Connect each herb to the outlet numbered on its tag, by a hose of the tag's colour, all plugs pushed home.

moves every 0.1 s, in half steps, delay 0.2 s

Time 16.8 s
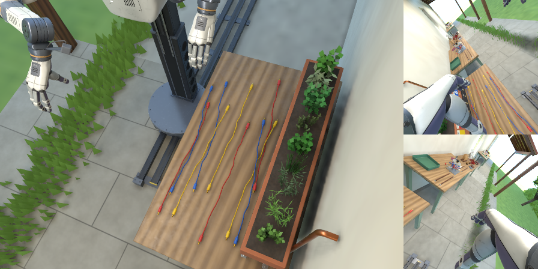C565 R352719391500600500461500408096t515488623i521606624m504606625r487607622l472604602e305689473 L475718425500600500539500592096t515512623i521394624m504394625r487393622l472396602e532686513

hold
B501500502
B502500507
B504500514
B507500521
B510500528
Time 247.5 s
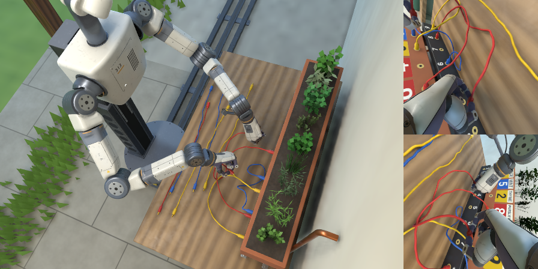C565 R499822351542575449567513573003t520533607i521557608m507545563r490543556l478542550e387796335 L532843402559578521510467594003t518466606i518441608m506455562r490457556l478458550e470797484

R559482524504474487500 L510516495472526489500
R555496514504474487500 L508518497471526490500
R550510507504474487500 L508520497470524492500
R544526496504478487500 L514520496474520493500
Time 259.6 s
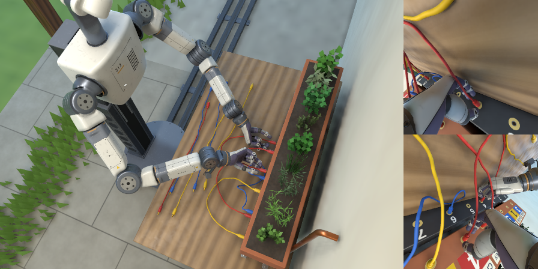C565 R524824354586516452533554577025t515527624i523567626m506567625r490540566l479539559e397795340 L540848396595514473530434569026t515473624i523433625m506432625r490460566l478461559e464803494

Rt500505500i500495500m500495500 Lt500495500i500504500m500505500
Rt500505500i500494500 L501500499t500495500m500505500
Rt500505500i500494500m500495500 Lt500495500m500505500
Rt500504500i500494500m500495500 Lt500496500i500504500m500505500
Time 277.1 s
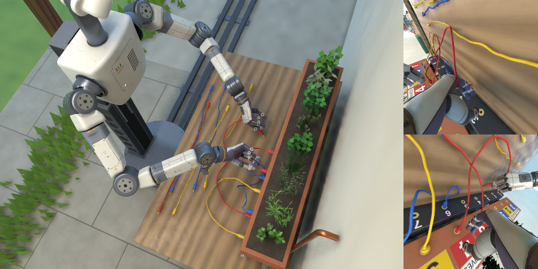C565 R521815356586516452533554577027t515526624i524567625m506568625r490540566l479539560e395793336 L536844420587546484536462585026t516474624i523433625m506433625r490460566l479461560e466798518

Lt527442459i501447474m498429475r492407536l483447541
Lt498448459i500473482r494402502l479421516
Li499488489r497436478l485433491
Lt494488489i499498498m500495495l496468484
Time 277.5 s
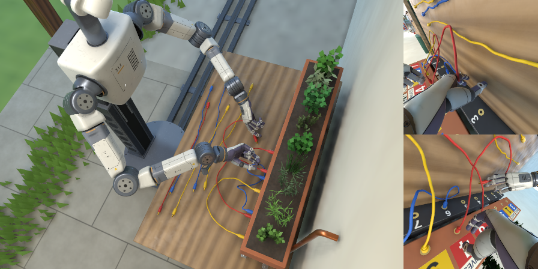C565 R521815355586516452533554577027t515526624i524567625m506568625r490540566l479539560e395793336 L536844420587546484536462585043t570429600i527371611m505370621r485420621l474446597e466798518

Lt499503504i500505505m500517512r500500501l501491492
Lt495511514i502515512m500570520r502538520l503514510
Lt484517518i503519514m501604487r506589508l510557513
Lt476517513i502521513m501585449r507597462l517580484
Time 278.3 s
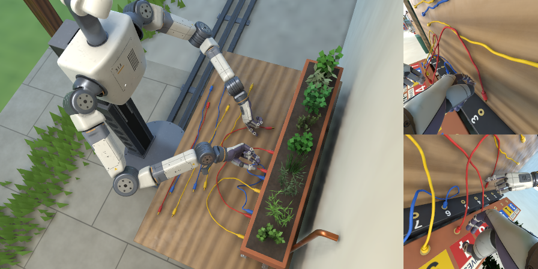C565 R521815355586516452533554577027t515526624i524567625m506568625r490540566l479539560e395793336 L536844420587546484536462585000t537418595i529385619m505460575r490463577l475461578e466798518

Lr500499496
Lt500501500m500500499r500500498
Lr500499499
Li499500500
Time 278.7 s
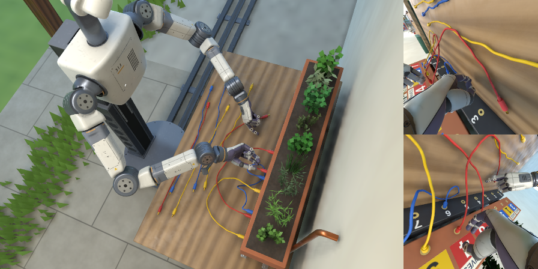C565 R521815355586516452533554577027t515526624i524567625m506568625r490540566l479539560e395793336 L536844420587546483536462585000t534422595i529390621m505459564r490463559l478463555e466798518

Lt499508509i497501501m500500501
Lt496531525i493502502m501499504r500500501
Lt491561530i490504502m501498507r500500502l501499501
Lt487572520i491504502m501499507r500499505l501499503
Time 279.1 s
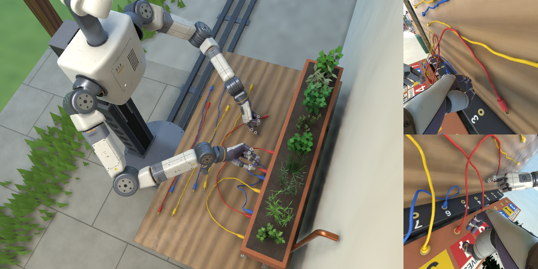C565 R521815355586516452533554577027t515526624i524567625m506568625r490540566l479539560e395793336 L536844420587546483536462585000t532431606i526390622m506460565r490462559l478463555e466798518

Lt485561504i493503501m500499505
Lt490536496m500498504
Ll500500501
Lr500499501
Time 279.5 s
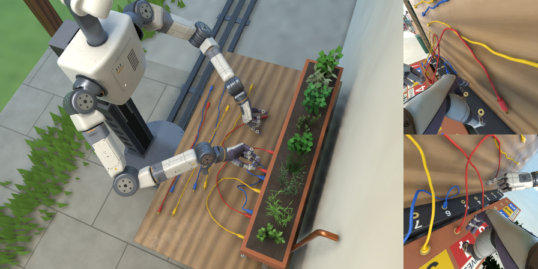C565 R521815355586516452533554577027t515526624i524567625m506568625r490540566l479539560e395793336 L536844420587546483536462585066t517507624i516394624m506458573r490461564l479462558e466798518

Ll501499501
Lr500499501
Lr500499502l500499501
Ll500500501
Lt500498501i500501500
L500500503499498501500t500484501i500511501
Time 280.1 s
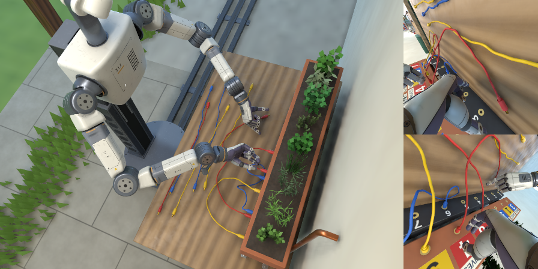C565 R521815355586516452533554577027t515526624i524567625m506568625r490540566l479539560e395793336 L536844420587546483536462585072t515512623i515394624m506456574r490460566l479461559e466798518

L502500504496492504500t500483499i500512502
L505498510492484506500t500486497i500515495
L506498511488476508500t500491492i500513489
L508496515485472508500t500489485i501513483
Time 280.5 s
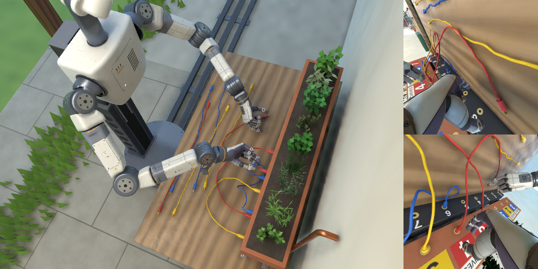C565 R521815355586516452533554577027t515526624i524567625m506568625r490540566l479539560e395793336 L536843421587548487532466588048t516496622i515409625m506456574r490460566l479461560e464799517

L508496515485470508500t500489486i501511487
L509496516485470508500t500489491i501510494
L509498516485470508500t501490497i501509499
L509498516485470508500t501496498i501503499m500500499r500500499l500500499
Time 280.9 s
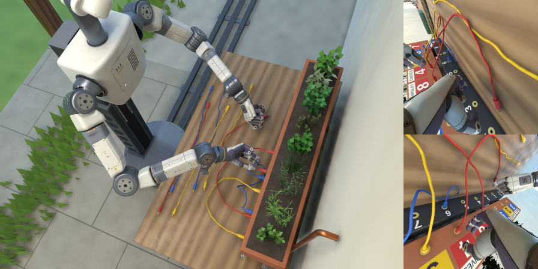C565 R521815355586516452533554577027t515526624i524567625m506568625r490540566l479539560e395793336 L538843424585552500514477596026t516482607i516425608m506456574r490460566l479461560e458805515

L508498515486470509500t501498500i501503500m499500500r500501500l501500500
L509496514486470509500i500502500m499500500r500501500
L509496514484470509500t500499500m500500501r500500501
L508498515484470509500i500502499m501500500r500499500
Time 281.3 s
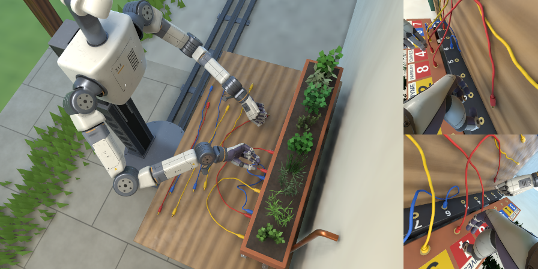C565 R521815355586516452533554577027t515526624i524567625m506568625r490540566l479539560e395793336 L540842428580559512494488599019t517477607i517431608m506456574r490460566l479461560e452810511

L509496516485470508500t500493498i501507498m501500498r500499498l500500498
L508498515489474506500t500497499i500503499m500500499r500500499l500500499
L506498511492480506500t500500501i500498501m500500501r500500501l499500500
L503500505495488503500t500502501r500500501l500500501
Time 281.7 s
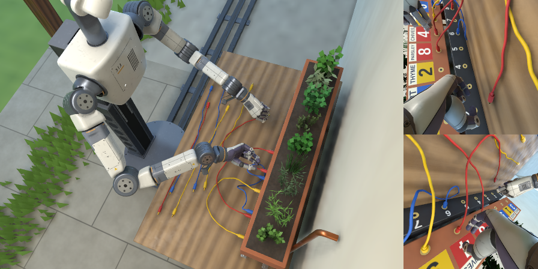C565 R521815355586516452533554577027t515526624i524567625m506568625r490540566l479539560e395793336 L541842432573565521474498597011t517473605i518436606m506457573r490460565l479461559e447814505

Lm500500501
hold
hold
hold
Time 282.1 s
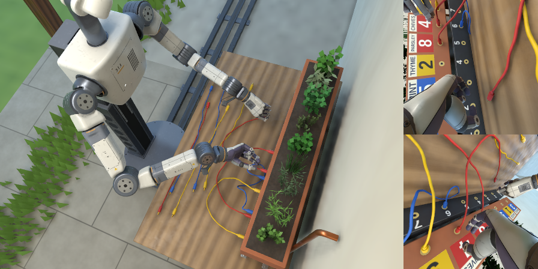C565 R521815355586516452533554577027t515526624i524567625m506568625r490540566l479539560e395793336 L542842433571567523469500595015t517474606i517432608m506457574r490460566l479461559e445815504

hold
L499498499
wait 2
L501502499
L501516499
L500532500
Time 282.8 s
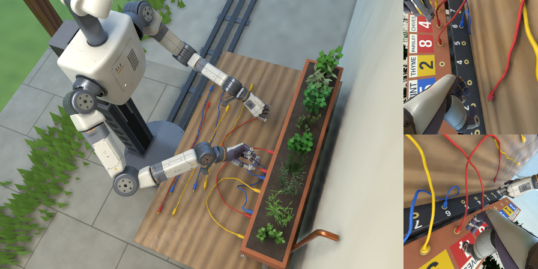C565 R521815356586516452533554577027t515526624i524567625m506568625r490540566l479539560e395793336 L542842432571567523469500595015t517474606i517432608m506457574r490460566l479461559e445815504

L499550501500502500500
L500556500
L500552500
L499538499t500495500i500505500
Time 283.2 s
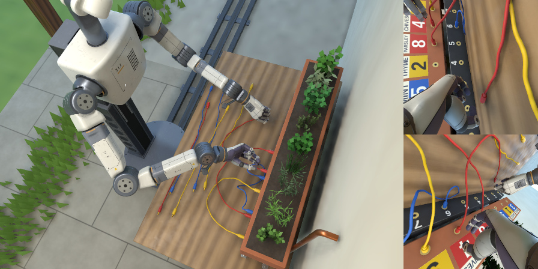C565 R521815355586516452533554577027t515526624i524567625m506568625r490540566l479539560e395793336 L542850432571567522470500595015t517474606i517432608m506457574r490460566l479461559e444815503

L499522499
L500510500i500505500
Li501505500
Li501505500
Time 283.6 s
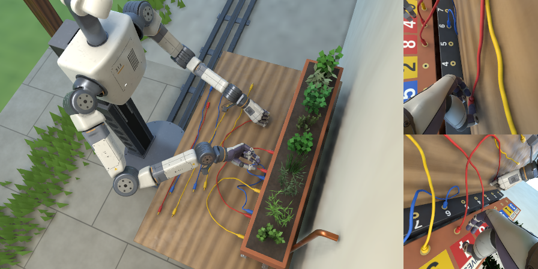C565 R521815355586516452533554577027t515526624i524567625m506568625r490540566l479539560e395793336 L541857432571567522470500595009t517470606i518436608m506457574r490460566l479461559e443816501

Lt501498500i501505500
Lt500497500i500505500
Lt500496500i500505500
Lt500499499i500502499
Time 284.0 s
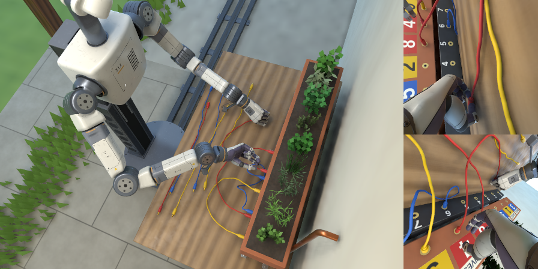C565 R521815355586516452533554577027t515526624i524567625m506568625r490540566l479539560e395793336 L542857432571567522470500595004t517468607i518442608m506457574r490460566l479461559e443816501

L500502500t501495497i501506496m500500498r500500498l500499498
Lt501491494i502509493m500500497r500500497l501500497
Lt501489494i502510493m500500497r500500497l501500497
Lt501488494i502512493m500500497r500500497l501500497
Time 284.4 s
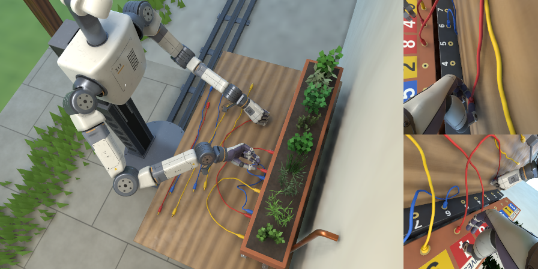C565 R521815355586516452533554577027t515526624i524567625m506568625r490540566l479539560e395793336 L542857432571567522470500595003t517467606i518443608m506457573r490460565l479461558e443816501

Lm500500497r500500497
Lm500500497r500500497l500500498
Lm500500497r500500497l500500498
hold
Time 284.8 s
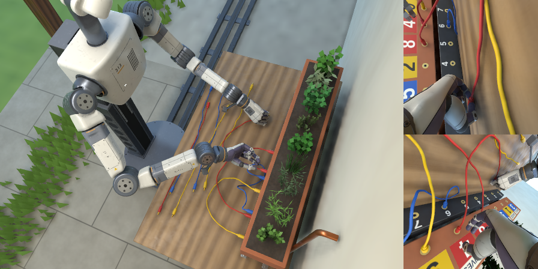C565 R521815355586516452533554577027t515526624i524567625m506568625r490540566l479539560e395793336 L541857432571567522470500595002t517467606i518442608m506457569r490460561l479461555e443816501

L500498500m500500497r500499497l500499498
L500488497
L500476494501502501500m500500497
L498460485499506507500m500499498r499499499l500499499
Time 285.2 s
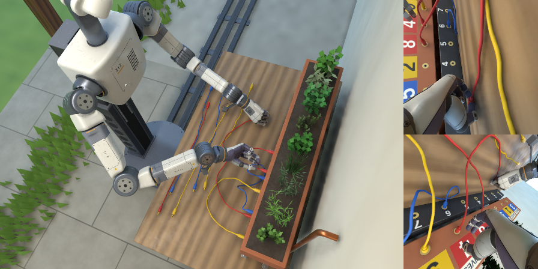C565 R521815355586516452533554577027t515526624i524567625m506568625r490540566l479539560e395793336 L541856432571567522470500595002t517467607i518442608m507457565r490459558l479460552e443816502

L494452473498512511500e530484508
L491454462497520516500e542476510
L489462455495526520500m500499499r500499499l500499499e553470510
L487470451495530520500e554466506
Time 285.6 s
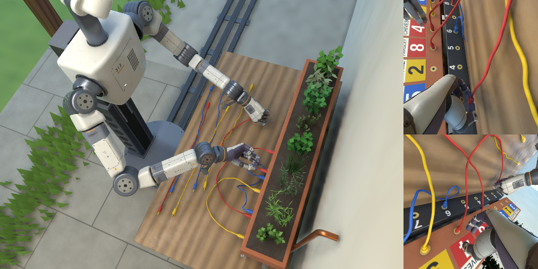C565 R521815355586516452533554577027t515526624i524567625m506568625r490540566l479539560e395793336 L540849428568571518476499597003t517467607i518442608m506456563r490459557l478459551e447814503

L487478448498532517500e551468497
L486488447498534511500e543472491
L486496444499534504500
L484498443500534497500
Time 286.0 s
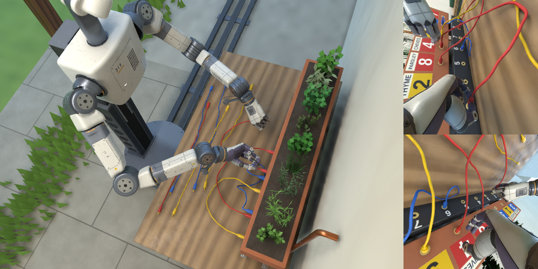C565 R521815356586516452533554577027t515526624i524567625m506568625r490540566l479539560e395793336 L537843415561580500501500600003t517467607i518442608m506455563r490458556l478458551e459806503

L485500441498534490500
L489506447495532485500
L495514455495528482500
L508526467495526482500
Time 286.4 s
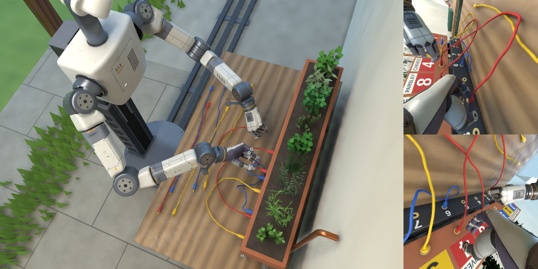C565 R521815355586516452533554577027t515526624i524567625m506568625r490540566l479539560e395793336 L534843404563577486522500598003t517467607i518442608m506455563r490458556l478458551e463804500

L521534476493522483500
L529526486494512489500
L522516490
L512506495500502497500
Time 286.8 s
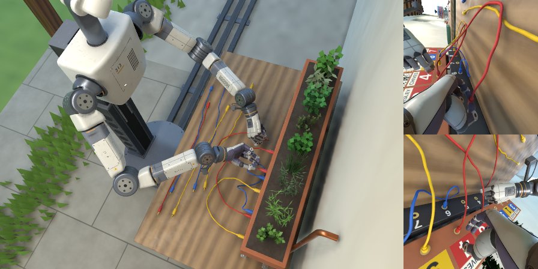C565 R521815355586516452533554577027t515526624i524567625m506568625r490540566l479539560e395793336 L538849397568567472538500592003t517467607i518442608m506455563r490458556l478458551e467801495

hold
L500498500500500500500
hold
L500500500
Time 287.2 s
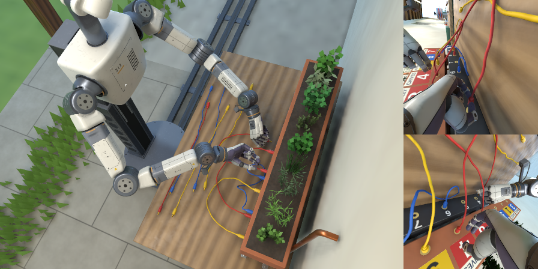C565 R521815356586516452533554577027t515526624i524567625m506568625r490540566l479539560e395793336 L539849396569567471539500592003t517467607i518442608m506455563r490458556l478458551e467800493

hold
hold
hold
L499502499
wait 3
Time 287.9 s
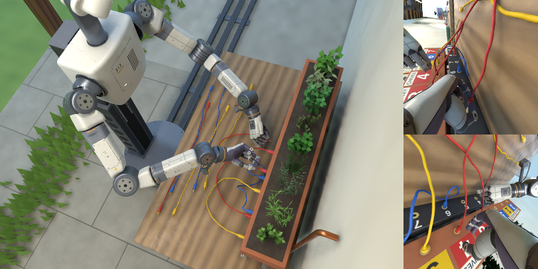C565 R521815355586516452533554577027t515526624i524567625m506568625r490540566l479539560e395793336 L539850396569567471539500592003t517467607i518442608m506455563r490458556l478458551e467800493

L514500496502502504500
L526502489503502508500
L530500487503502508500
L523500489503502505500
L514498494
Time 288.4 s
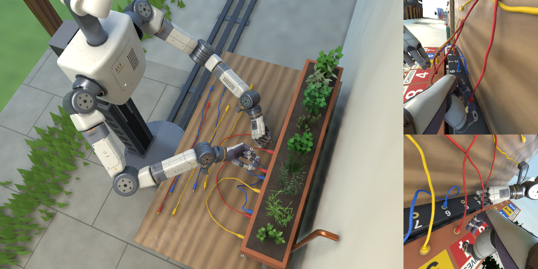C565 R521815356586516452533554577027t515526624i524567625m506568625r490540566l479539560e395793336 L542850395567569471540500592003t517467607i518442608m506455563r490458556l478458551e469798490

L507498495
hold
L504500498
hold
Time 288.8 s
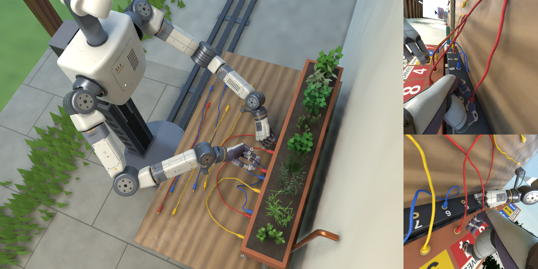C565 R521815356586516452533554577027t515526624i524567625m506568625r490540566l479539560e395793336 L545850394565571471541500591003t517467607i518442608m506455563r490458556l478458551e471795485

hold
hold
hold
hold
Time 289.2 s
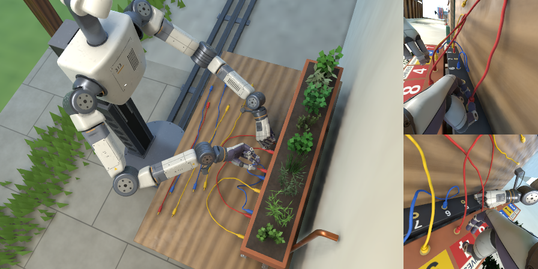C565 R521815356586516452533554577027t515526624i524567625m506568625r490540566l479539560e395793336 L545850393565571471541500591003t518467607i518442608m506455563r490458556l478458551e471795485

hold
L504500498
L507500498
hold
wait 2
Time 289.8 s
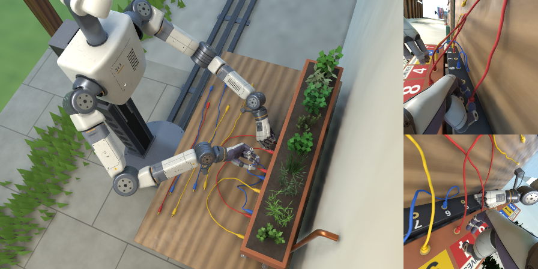C565 R521815356586516452533554577027t515526624i524567625m506568625r490540566l479539560e395793336 L546850393565571472541500591003t518467607i518442608m506455563r490458556l478458551e471795484

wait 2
Lt501486492i503515491r500499500l500500501
Lt502477485i505522484m500500501r500499501
L504500498t503473481i506526479
Lt503472480
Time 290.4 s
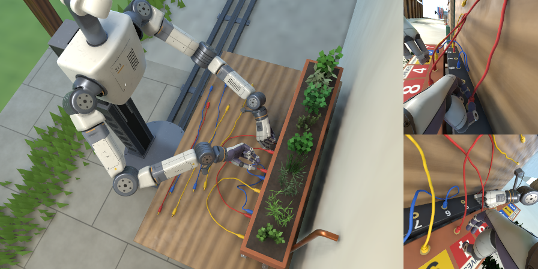C565 R521815356586516452533554577027t515526624i524567625m506568625r490540566l479539560e395793336 L546850393565571472541500591003t518467607i519442608m506455563r490458556l478458551e471795484

L507500498r500500499
L511500497m500500499l501500499
L514500496
L514500496
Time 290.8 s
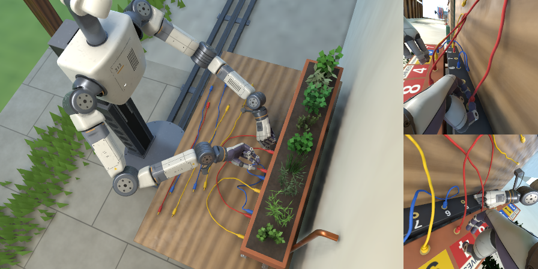C565 R521815356586516452533554577027t515526624i524567625m506568625r490540566l479539560e395793336 L546850393565571471541500591003t519466607i519442608m506455563r490457556l478458552e471795483

hold
hold
hold
L503500500
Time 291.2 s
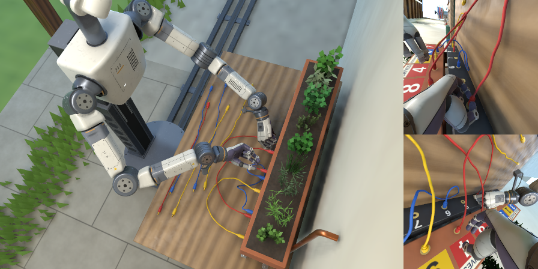C565 R521815356586516452533554577027t515526624i524567625m506568625r490540566l479539560e395793336 L547850393565571471541500591003t520466607i519442608m506455563r490457556l478458551e472794482

L499500501
L493500502
L490500502
L490500502t501473478i506527477
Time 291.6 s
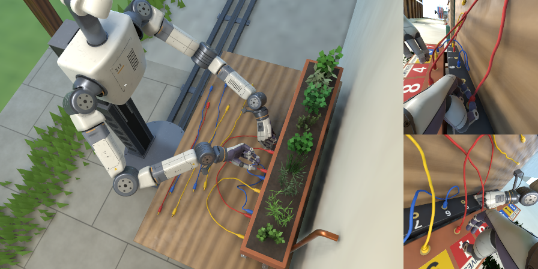C565 R521815355586516452533554577027t515526624i524567625m506568625r490540566l479539560e395793336 L547850393565571472540500591003t520466607i519442609m506455563r490457556l478458551e471795484

hold
hold
hold
hold
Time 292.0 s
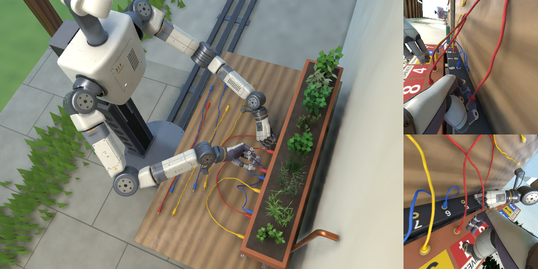C565 R521815356586516452533554577027t515526624i524567625m506568625r490540566l479539560e395793336 L545850393565571472541500591002t519466607i519442609m506455563r490457556l478458551e471795485

L492500503t501475481i506526479
L482500508t500478485i505523483
L477500511t499481487i504521485
L478500510t499483489i504519487
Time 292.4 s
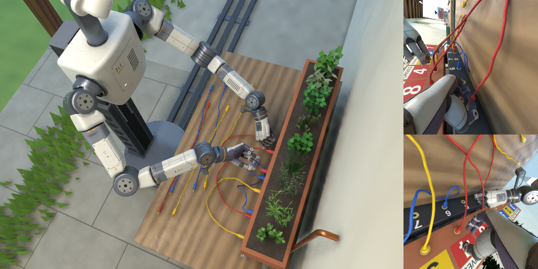C565 R521815355586516452533554577027t515526624i524567625m506568625r490540566l479539560e395793336 L544850394565571472541500591002t519466607i518442609m506455563r490457556l478458551e471796485

L488500505t499485490i504518488
Lt500486491i503517489
Lt500487492i503516489
Lt500488493
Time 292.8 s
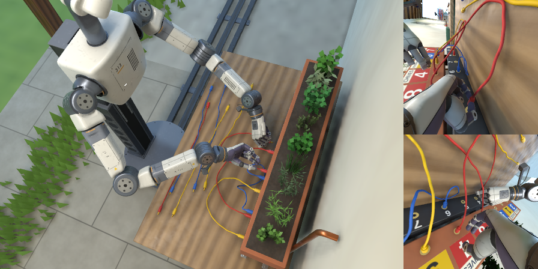C565 R521815356586516452533554577027t515526624i524567625m506568625r490540566l479539560e395793336 L541850395565571472541500591003t517466607i518442609m506455563r490457556l478458551e469798490

Li503515490
Li502514491
L500498500t502488494
hold
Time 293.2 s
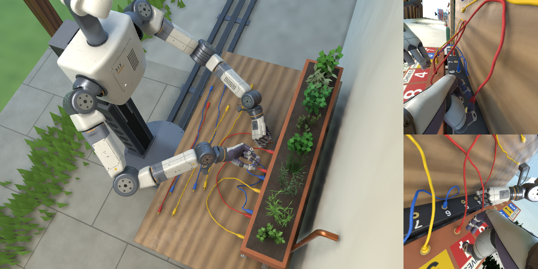C565 R521815355586516452533554577027t515526624i524567625m506568625r490540566l479539560e395793336 L541850395565571472541500591002t515466606i518443609m506455563r490457556l478458551e469798490

L501498501
Lt502488493
hold
hold
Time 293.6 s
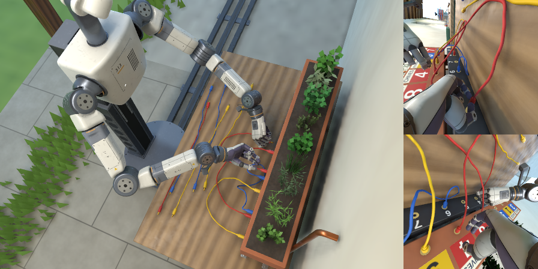C565 R521815355586516452533554577027t515526624i524567625m506568625r490540566l479539560e395793336 L541849395565571471541500591002t515466607i518443609m506455563r490457556l478458551e469798490

L508500497499490499500
L517500493500480497500
L519500490498476496500
L519498490498480496500
L517500493500488497500
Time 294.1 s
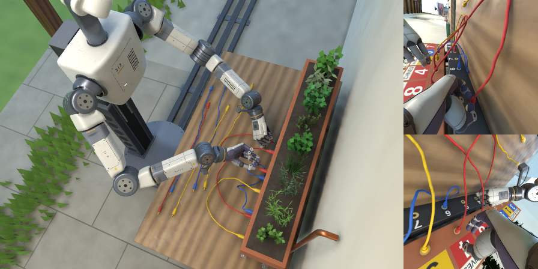C565 R521815356586516452533554577027t515526624i524567625m506568625r490540566l479539560e395793336 L543849395568570477532500595002t515466607i518443609m506455563r490457556l478458551e469798488

L512500495
L510498498499498499500t502488493i503512492
L507502498t502492496i501507497
Lt502492497
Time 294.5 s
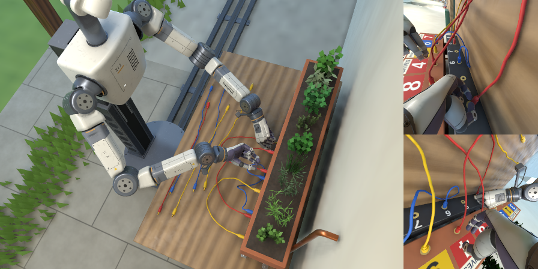C565 R521815356586516452533554577027t515526624i524567625m506568625r490540566l479539560e395793336 L546849394570569482525500597000t517461604i520450605m506455562r490457556l478458551e469798486

L503500500t501499503i500499503m500502512r500503510l501503509
Lt501498502i499499502
Lt501497501
Lt501497498i500503498m500499502l500500502
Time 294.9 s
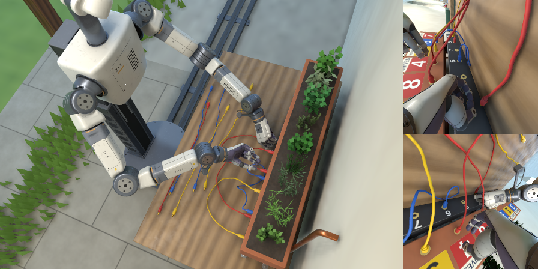C565 R521815355586516452533554577027t515526624i524567625m506568625r490540566l479539560e395793336 L547849394571569482525500597000t517461606i520449607m507457569r490460561l479460555e469798485

Li500503498m500500497r500500497l500500498
Li500503499m500500498r500500498
L499498501t500500499i500500499m500501498r500500498
L497496503500502500500t500506500i499492500m500500501r500500501l500500501
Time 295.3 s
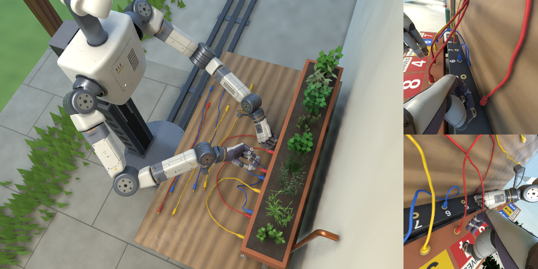C565 R521815355586516452533554577027t515526624i524567625m506568625r490540566l479539560e395793336 L547849394571569482525500597000t517460606i519449607m507457572r490460564l479461558e469798485

L496494507500506500500t500512502i498485501m500500502r500500502
L495492509499508499500t500513501i498484501l500500502
L492490509499510499500r500500502
L492490509500510497500t500504499
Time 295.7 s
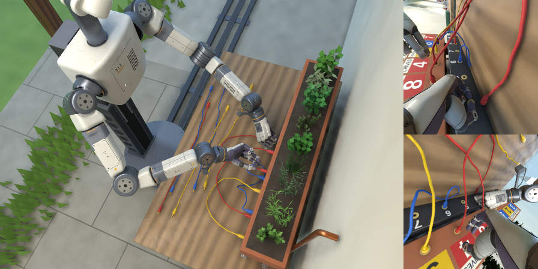C565 R521815355586516452533554577027t515526624i524567625m506568625r490540566l479539560e395793336 L547848395570568480527500596006t517469607i518439608m507457573r490460565l479461559e469798487

L493490510501510499500
L492490509500510500500
L495490509499508499500
L495494506499506499500
